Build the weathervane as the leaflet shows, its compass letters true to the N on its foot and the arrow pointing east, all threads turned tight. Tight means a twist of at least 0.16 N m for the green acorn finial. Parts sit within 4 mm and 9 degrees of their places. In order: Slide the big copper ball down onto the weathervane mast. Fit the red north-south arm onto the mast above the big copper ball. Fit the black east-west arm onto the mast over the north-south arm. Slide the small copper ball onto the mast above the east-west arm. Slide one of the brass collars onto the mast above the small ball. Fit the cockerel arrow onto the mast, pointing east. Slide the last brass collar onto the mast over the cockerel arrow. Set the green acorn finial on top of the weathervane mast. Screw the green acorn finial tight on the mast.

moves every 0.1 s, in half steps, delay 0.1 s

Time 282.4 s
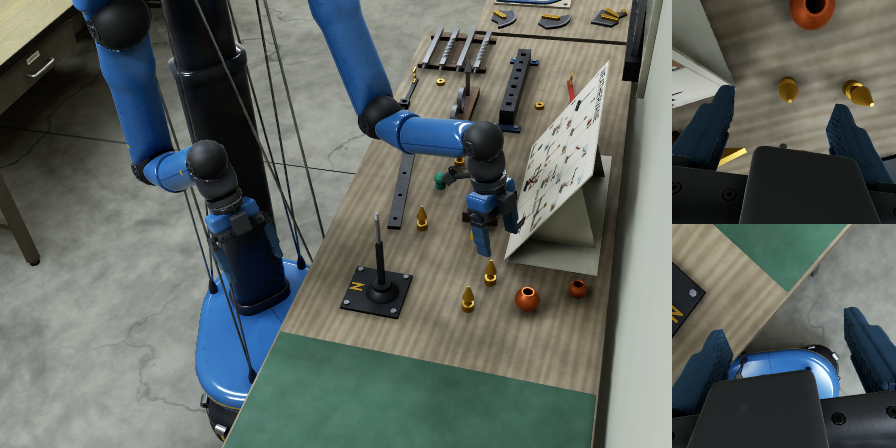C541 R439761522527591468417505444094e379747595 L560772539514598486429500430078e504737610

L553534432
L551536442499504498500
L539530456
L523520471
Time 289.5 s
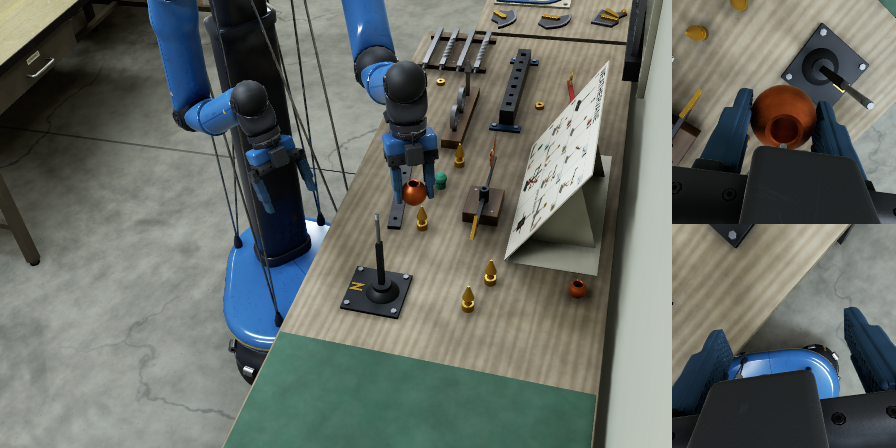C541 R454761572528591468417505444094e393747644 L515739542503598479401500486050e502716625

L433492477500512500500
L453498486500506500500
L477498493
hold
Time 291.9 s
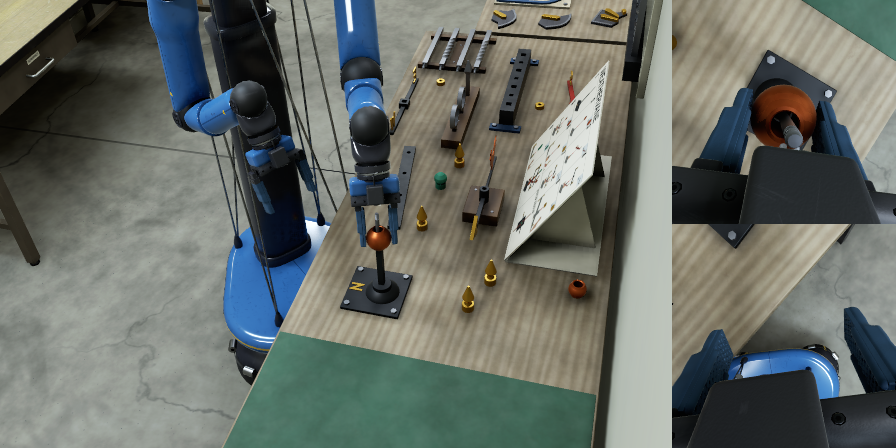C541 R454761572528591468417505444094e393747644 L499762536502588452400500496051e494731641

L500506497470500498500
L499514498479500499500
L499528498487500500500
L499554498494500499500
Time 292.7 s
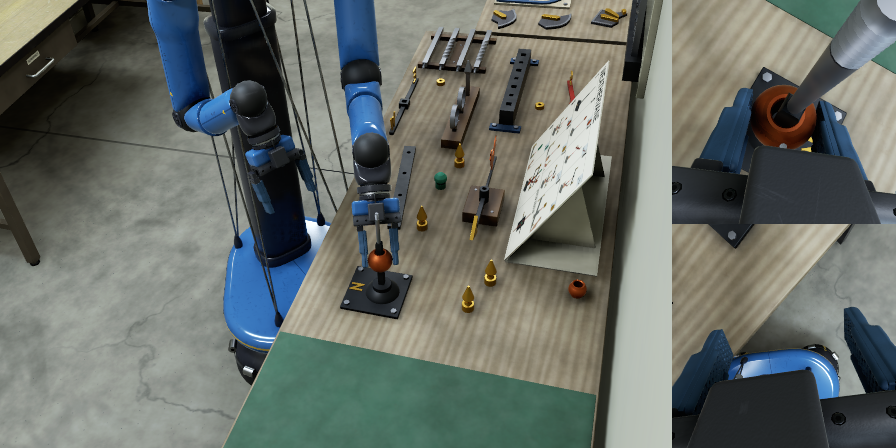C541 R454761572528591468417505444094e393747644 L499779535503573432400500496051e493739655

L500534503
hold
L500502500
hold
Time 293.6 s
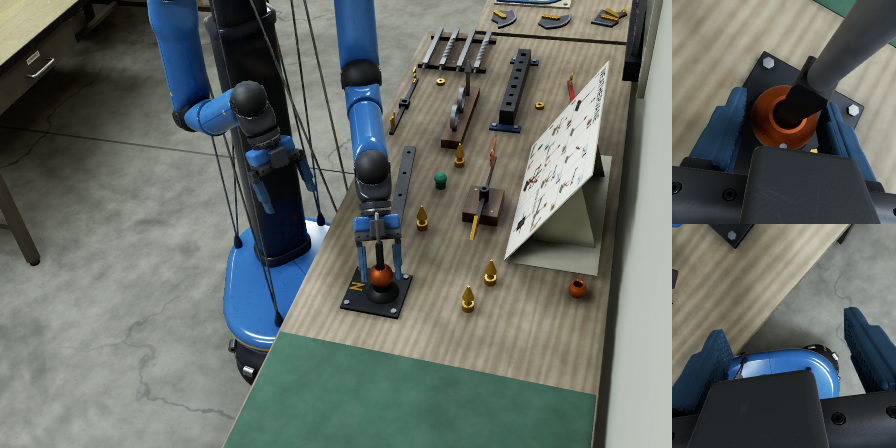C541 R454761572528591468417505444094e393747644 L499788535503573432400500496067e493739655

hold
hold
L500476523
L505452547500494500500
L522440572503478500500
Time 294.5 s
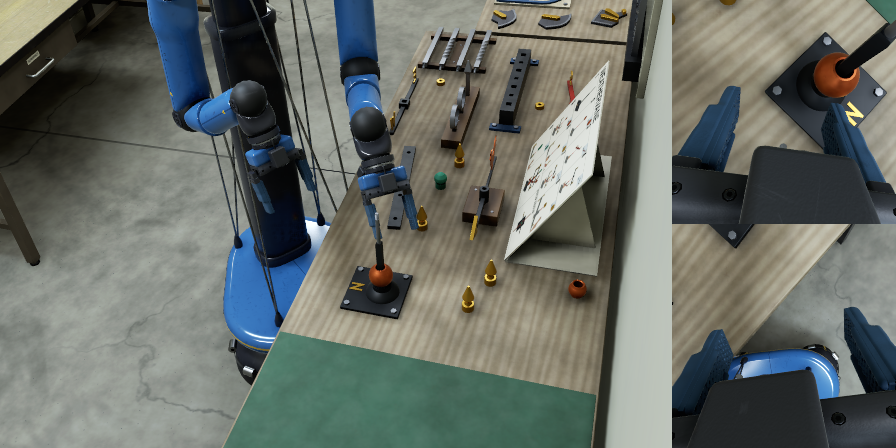C541 R454761572528590468417505444094e393747644 L511772557523577440407499464069e493744669

L609482576509432505500
L604486576509440505500
L591488573508450507500
L569494558505466503500
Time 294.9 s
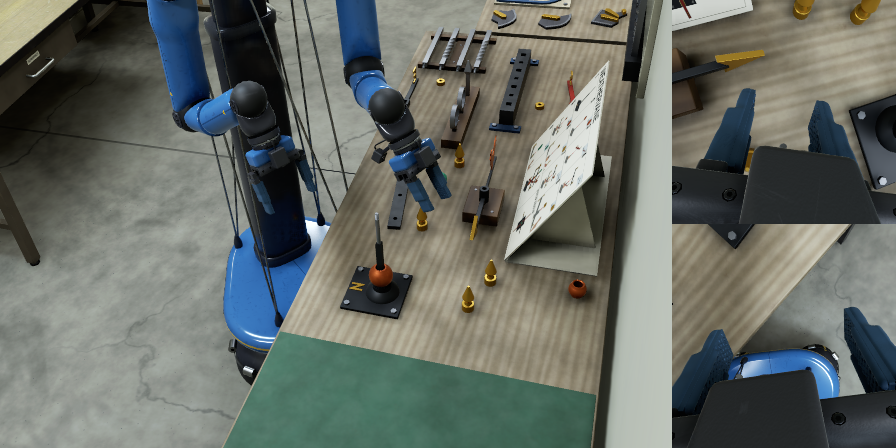C541 R454761571528591468417505444094e393747644 L534768573542582461433499426046e495745671

L548496544503480500500
L537500547503490500500
L533502558
L528500583500494500500
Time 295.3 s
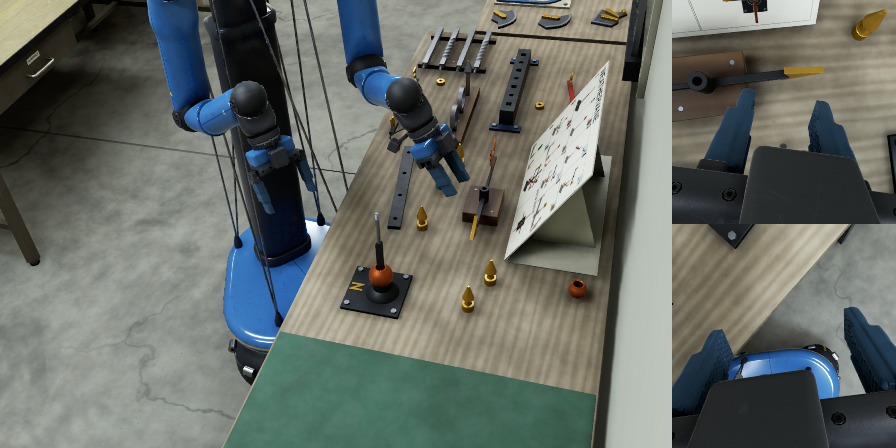C541 R454761571528591468417505444094e393747644 L544768584546583468443500418046e496746674

L523494607500488500500
L518492619502478503500
L513492620504470505500
L509492621504464505500
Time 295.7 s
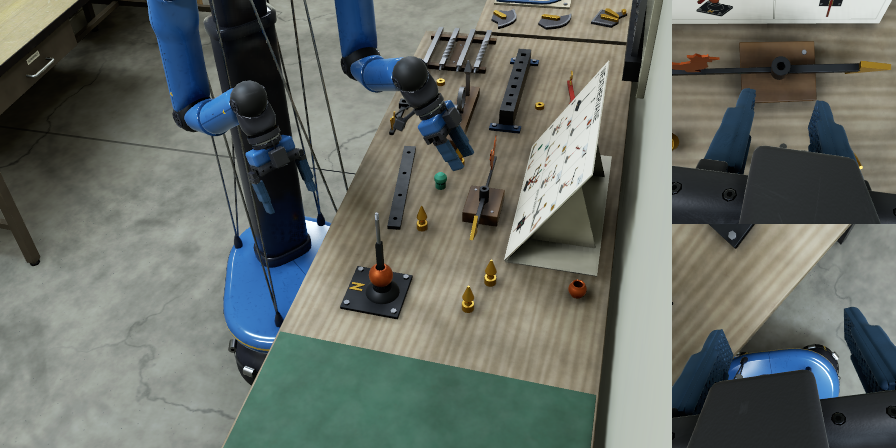C541 R454761572528591468418505444094e393747644 L549767608548584474454499411046e493748689

L508490619502460506500
L509490621502456506500
L510490622503454508500
L514490624502452509500
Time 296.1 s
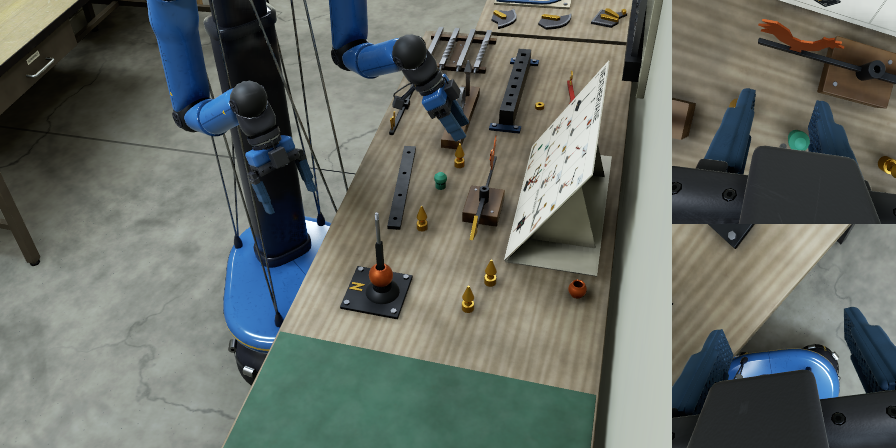C541 R454761572528591468417505444094e393747644 L551765634549587490482499402046e487747701

L519490620502450509500
L525492618502448509500
L534494616501448507500
L546498612499448508500
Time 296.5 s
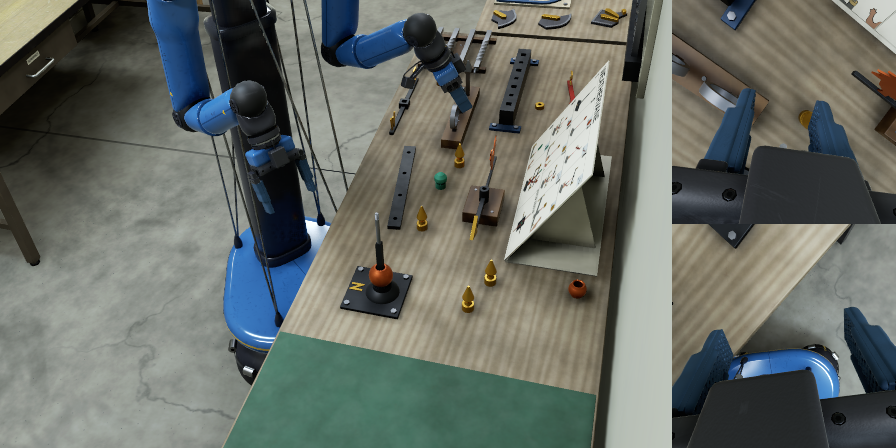C541 R454761572528591468417505444094e393747644 L555763660543590508519499402046e480746706

L555500604499446508500
L569504593498446507500
L583508582498446507500
L595512565495448507500
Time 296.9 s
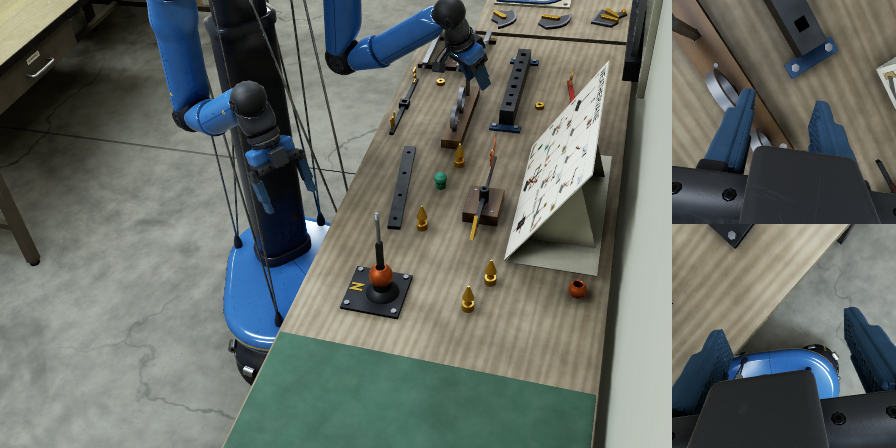C541 R454761572528591468417505444094e393747644 L568763682532593520556499417046e482747697

L603516549495448507500
L607520532497450505500
L612522518495452504500
L612524506494454502500
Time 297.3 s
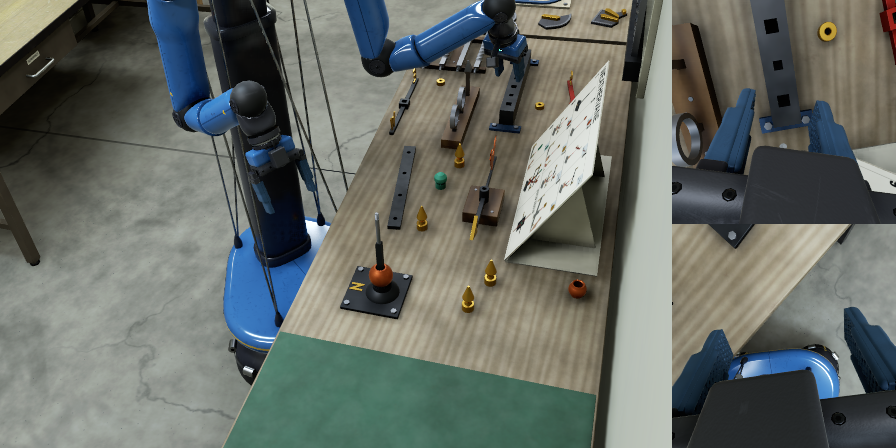C541 R454761572528591468417505444094e393747644 L590767691518595526583500443046e505747690

L612526496494456502500
L610530484493458501500
L609534477493462501500
L601536473494468499500
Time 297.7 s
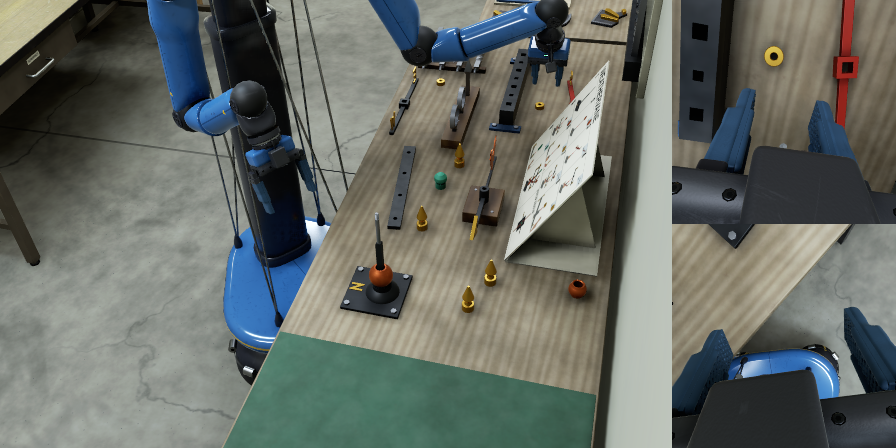C541 R454761572528591468418505444094e393747644 L613774690507596526596500473046e530739687

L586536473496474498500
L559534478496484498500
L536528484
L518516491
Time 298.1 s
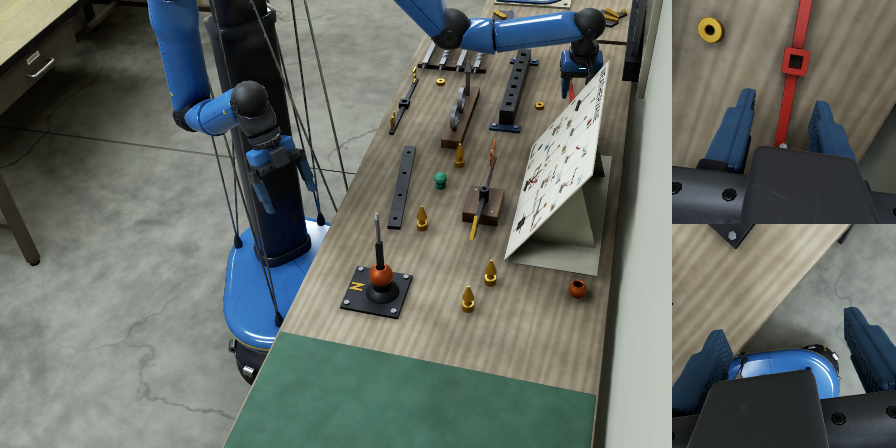C541 R454761572528591468417505444094e393747644 L629782685502597524599500489046e548727684

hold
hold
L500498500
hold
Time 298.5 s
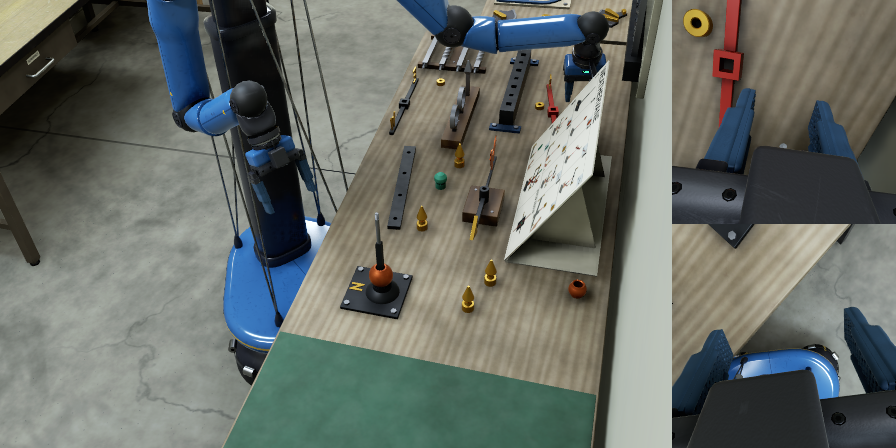C541 R454761572528591468417505444094e393747644 L631783684503597524599500489046e550726684

L494498499500498500486
L478494497
L459490494
L448490490
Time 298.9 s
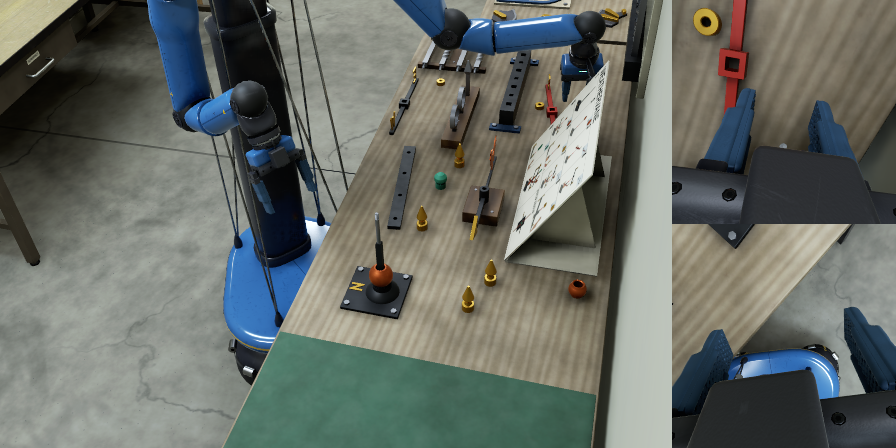C541 R454761572528591468417505444094e393747644 L627783684503597524599499490043e548727684

L447494488501500502500
L458506490
L474512493
L488510497
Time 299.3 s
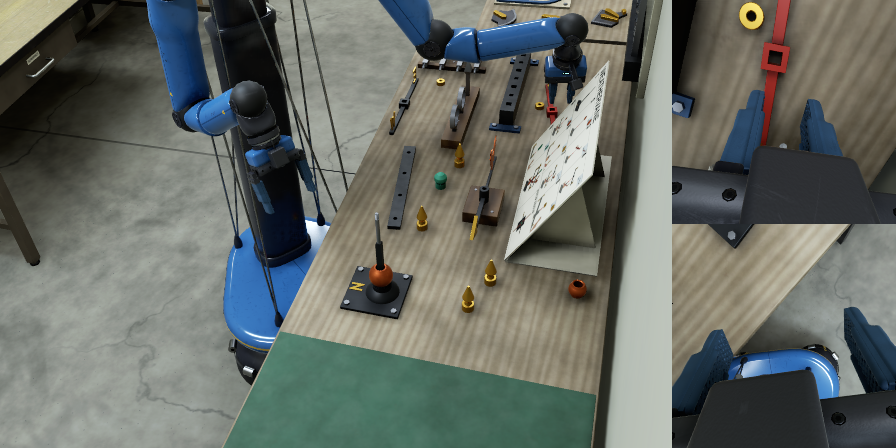C541 R454761572528591468417505444094e393747644 L617783682503597524599500490032e539734684

hold
hold
hold
L495504504490500500500
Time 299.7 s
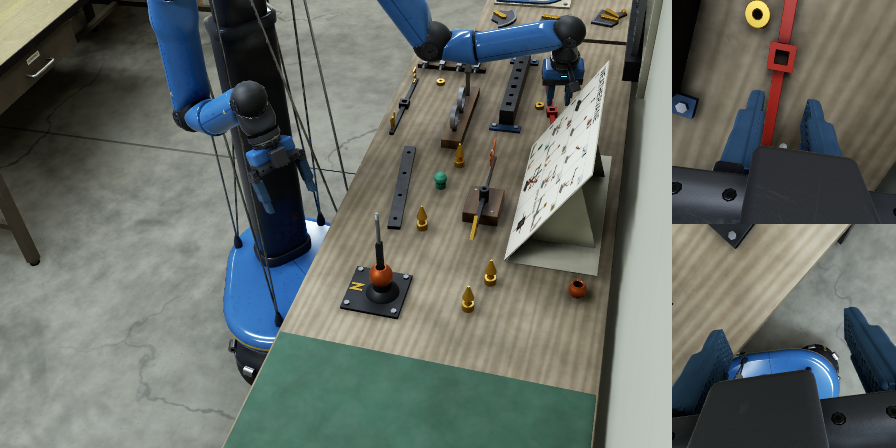C541 R454761572528591468417505444094e393747644 L617783682503597524599500490032e537735684

L493512508480500501500
L493518511478500502500
L493524508480500503500
L495544504487500503500
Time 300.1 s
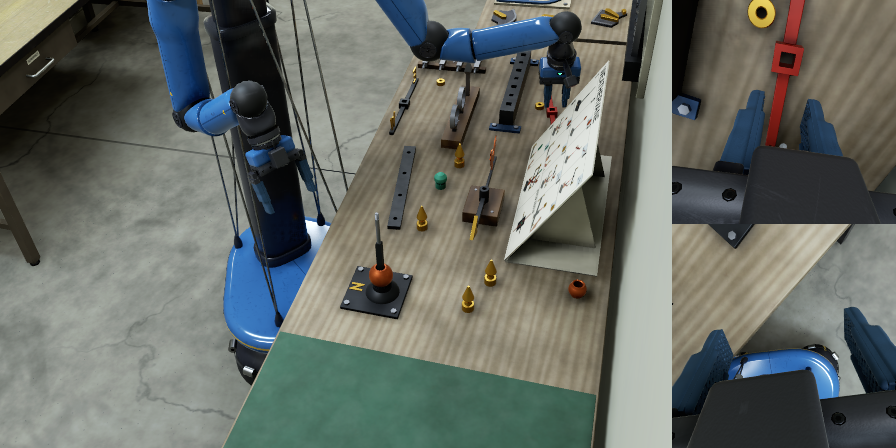C541 R454761572528591468417505444094e393747644 L615786683502599511599500490032e536736687

L498560501
L500554500
L500536500499500498500
L500516500
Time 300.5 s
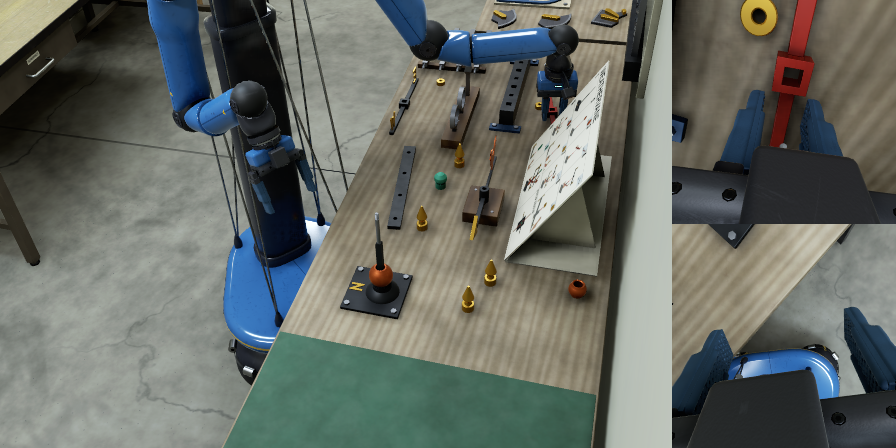C541 R454761572528591468417505444094e393747644 L615798683500600507599500490032e535736688

L498504501
hold
L500498500500500500468
hold
hold
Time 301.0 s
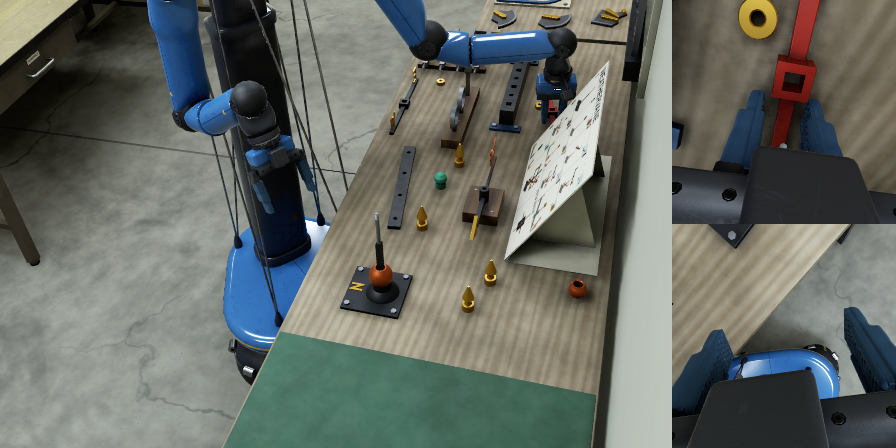C541 R454761572528591468417505444094e393747644 L615799683501600507599500490032e535736688

L500500500
hold
hold
hold
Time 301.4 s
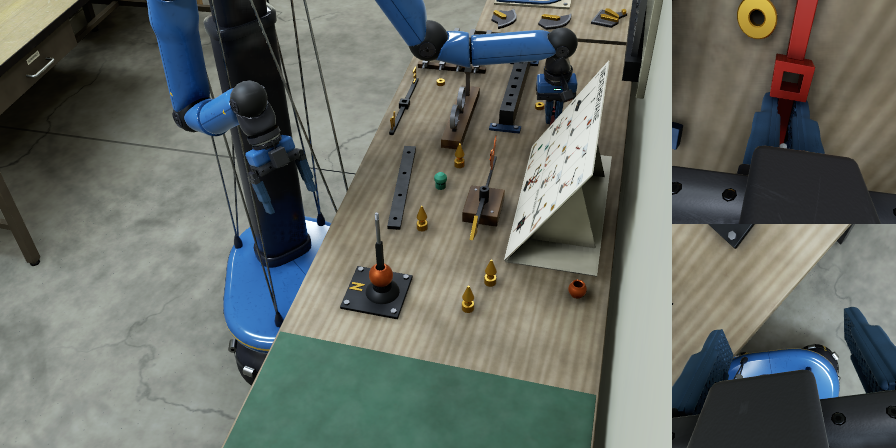C541 R454761572528591468417505444094e393747644 L615799683501600507599500490012e535736688

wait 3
L504496512
L510492525
L515492534
L515496534
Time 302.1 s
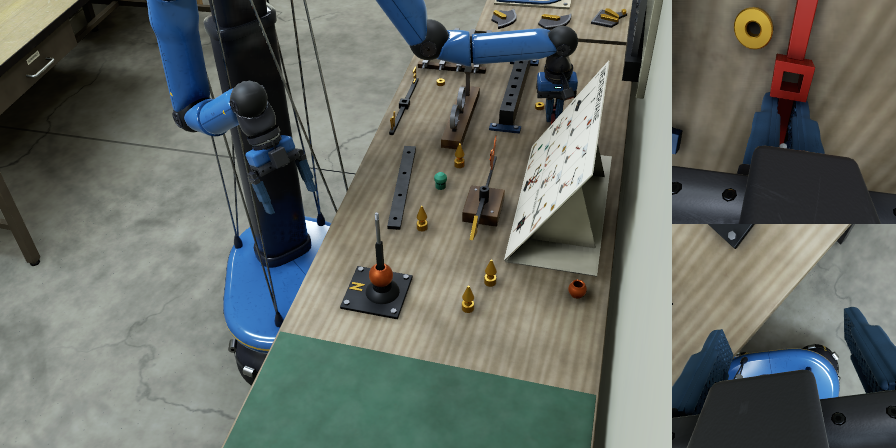C541 R454761572528591468417505444094e393747644 L616798686501600506599500490012e536736689

L510498525
L506502513502500499521
hold
hold
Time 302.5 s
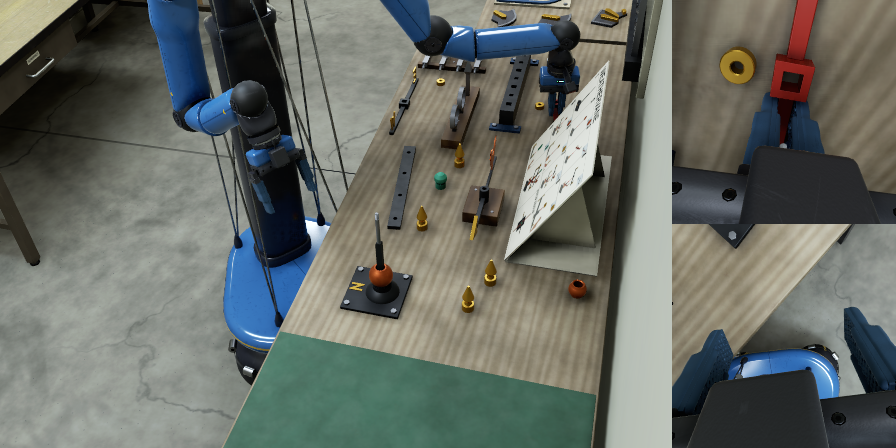C541 R454761572528591468417505444094e393747644 L618799691501600506599500490012e538735691

hold
hold
hold
L500500500503500500500
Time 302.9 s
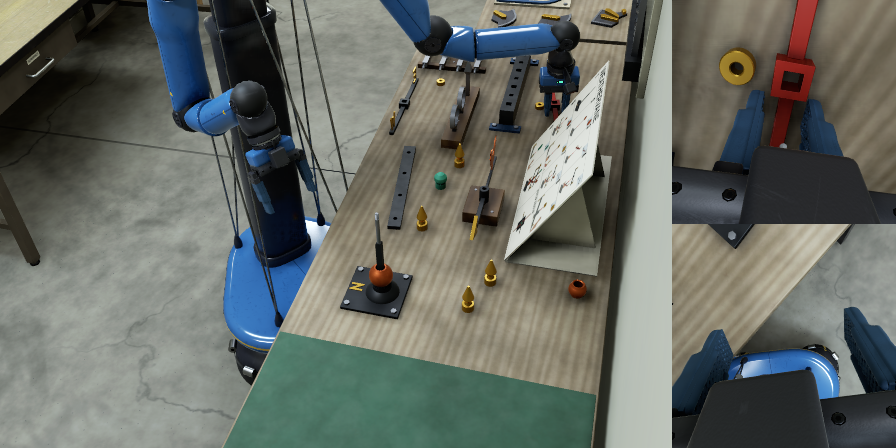C541 R454761572528591468417505444094e393747644 L618799691501600507599500490033e538735691

L499498496510500500500
L499498493519500498500
L498498491522500498500
L498498491522500498500
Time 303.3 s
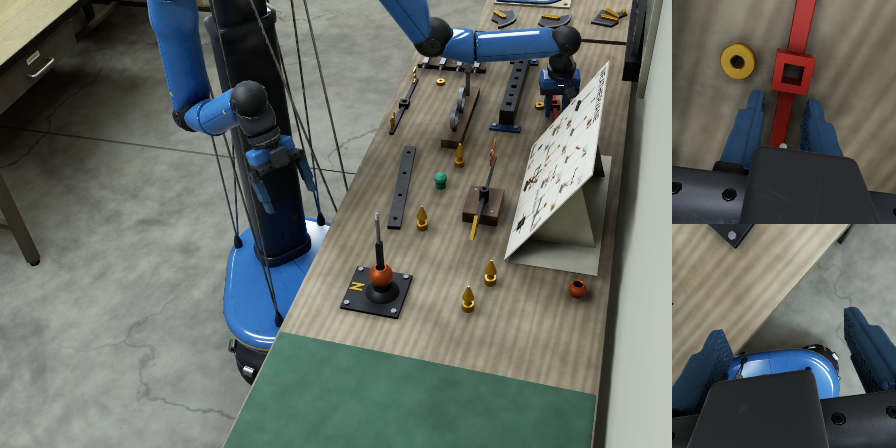C541 R454761572528591468417505444094e393747644 L618799690502599516599500490033e538735689

L499496496513500497500
L499498498
hold
hold
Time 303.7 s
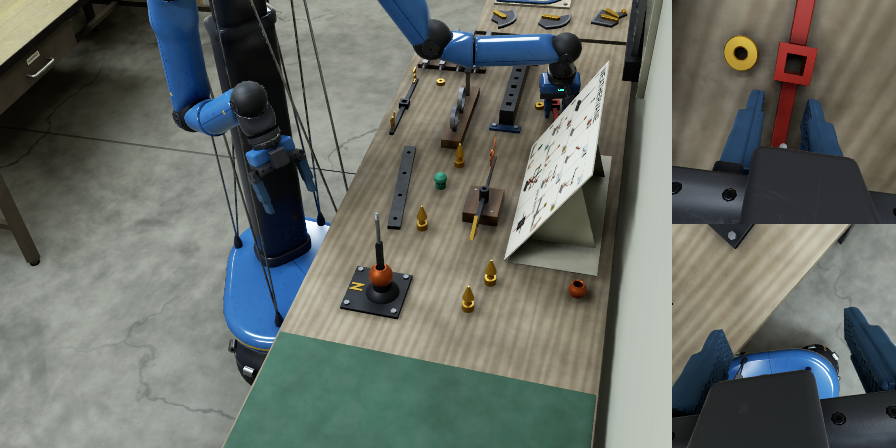C541 R454761572528591468417505444094e393747644 L618798690503597524599499490033e537735687

L500500500500500500467
hold
hold
hold
hold
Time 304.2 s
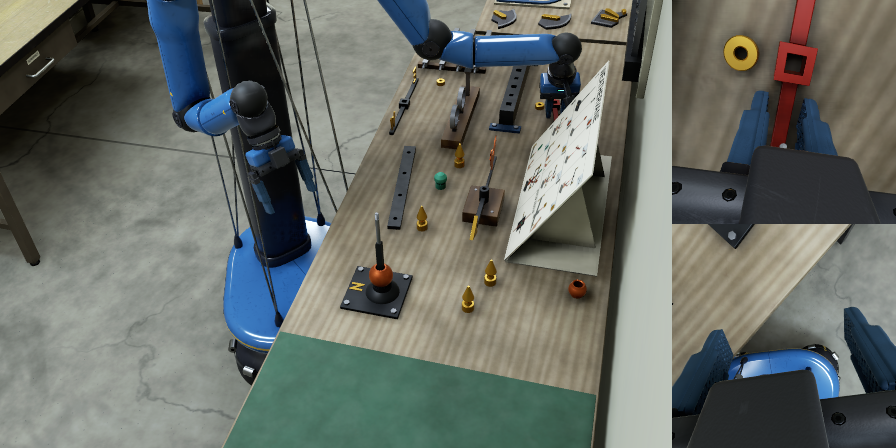C541 R454761572528591468417505444094e393747644 L618798689503597524599499490019e537735687

hold
hold
hold
L500472500500502500500
L497442500500504500500
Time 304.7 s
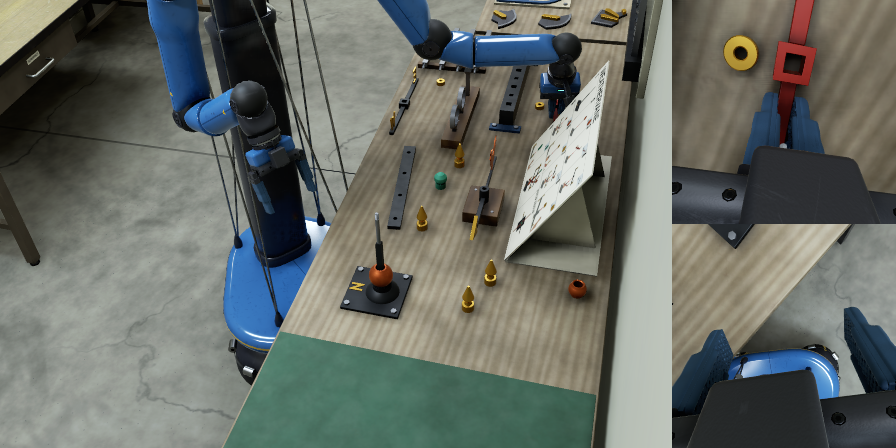C541 R454761572528591468417505444094e393747644 L618798689503597524599500489012e537735687

L487416500500512497500
L476402499502518493500
L461402493503524490500
L449410487503528490500
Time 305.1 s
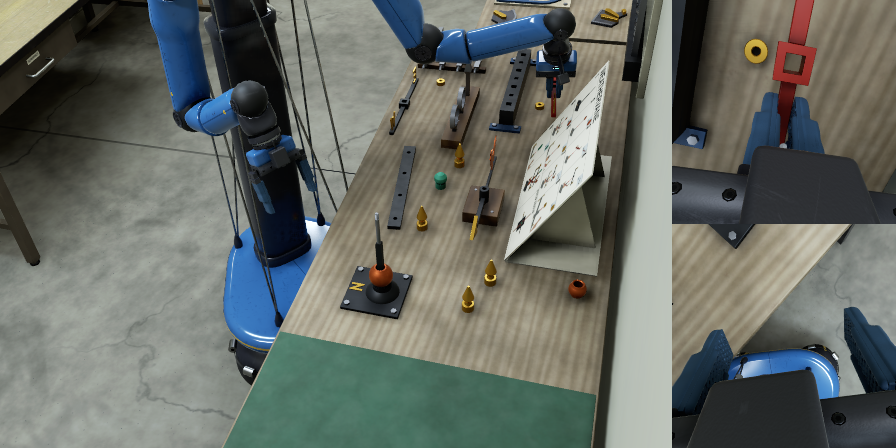C541 R454761572528591468417505444094e393747644 L615780689509597523598496479012e533738687

L439424477501530489500
L431438468501530489500
L425450455502532486500
L424462443502534486500
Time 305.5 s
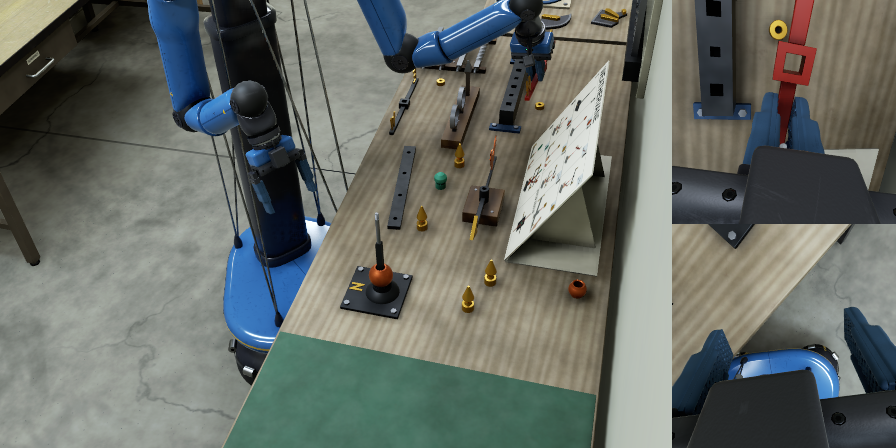C541 R454761572528591468417505444094e393747644 L601764683523595520589487457012e519743687

L428474432500536487500
L432482424498536488500
L435490419498536488500
L440494415497538490500
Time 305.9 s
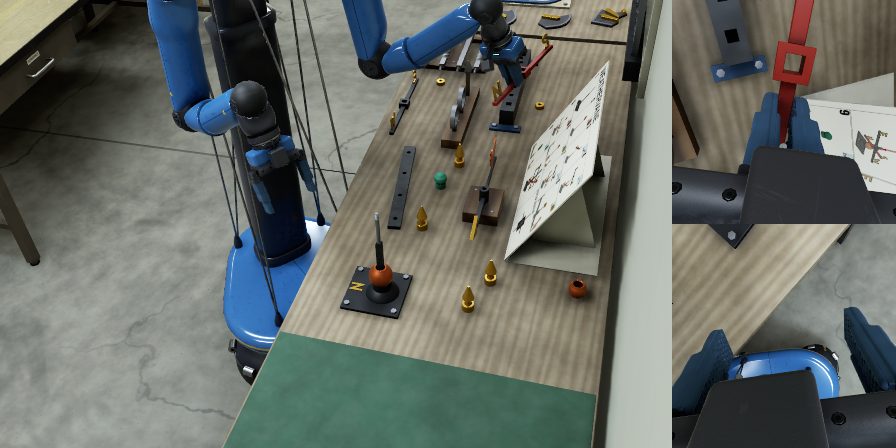C541 R454761572528591468417505444094e393747644 L585759668537592512573479435012e503747688

L442498411497538492500
L444502407496536495500
L445504406496536495500
L447506404498536497500
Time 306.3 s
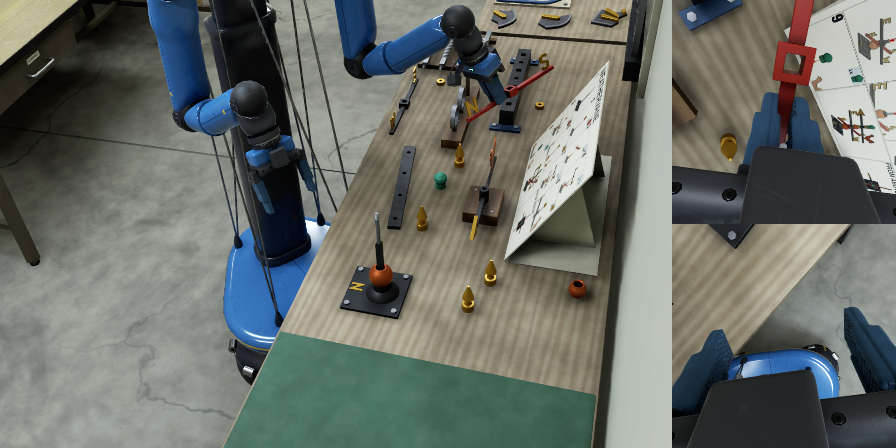C541 R454761572528591468417505444094e393747644 L573759648543590498552474418012e494748691

L448506403500534500500
L448506403501532502500
L448508403501530502500
L450508405502530503500
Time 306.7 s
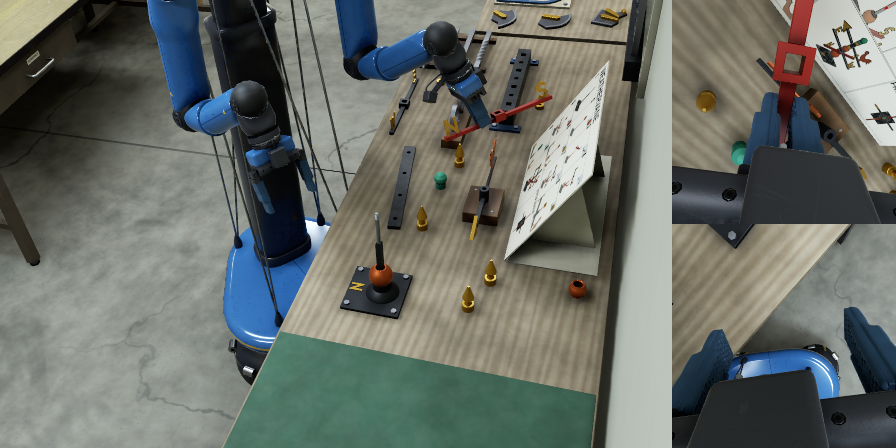C541 R454761572528591468417505444094e393747644 L561761628541590488530475408012e494748690

L450506405502530503500
L447506404502528503500
L444506407504526505500
L442506408505524503500
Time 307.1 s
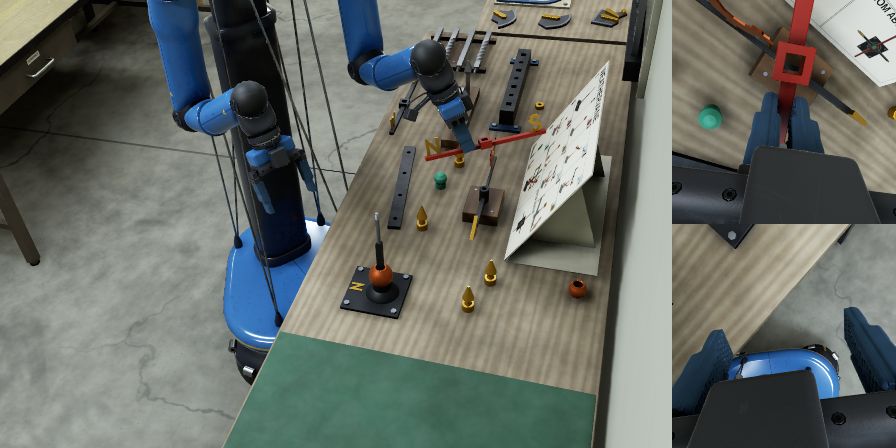C541 R454761572528591468417505444094e393747644 L550763607535592482510477403012e497747682

L442504408504522502500
L442502411501520502500
L442500418501514502500
L447498427501508502500
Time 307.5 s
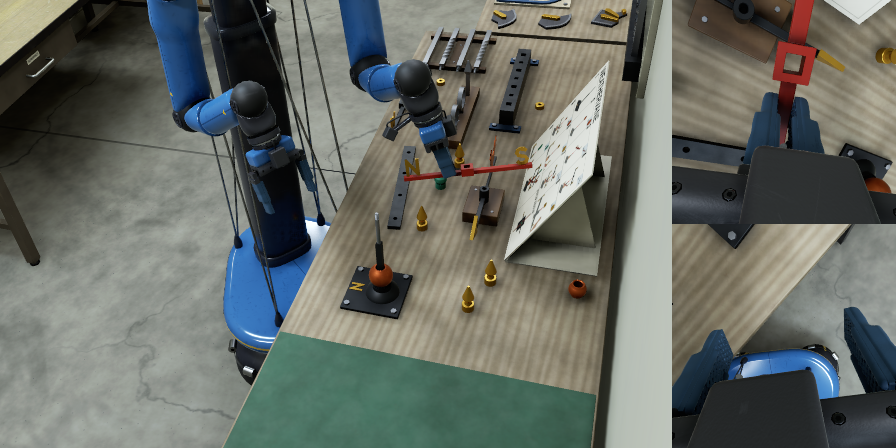C541 R454761571528591468417505444094e393747644 L538764588530593480496481402012e499744670

L458498444500504500500
L470498462
L483496482
hold
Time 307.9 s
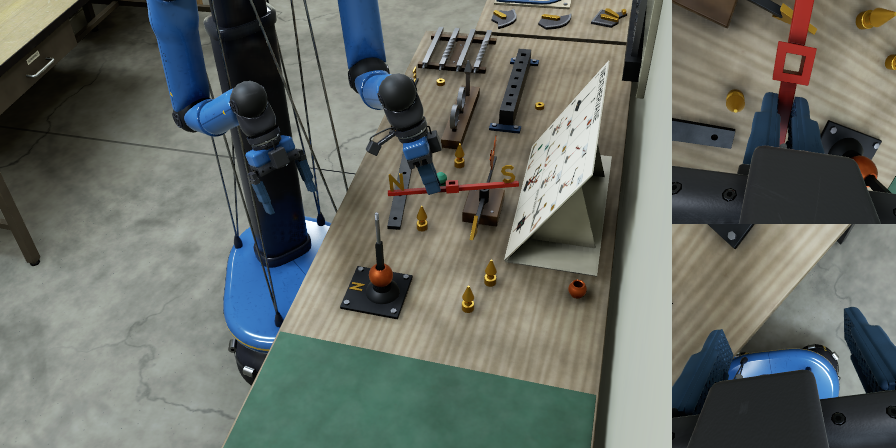C541 R454761571528591468417505444094e393747644 L530764577529594480493481402012e498742661

hold
hold
hold
R500490500e500490500 L500488500e500490500
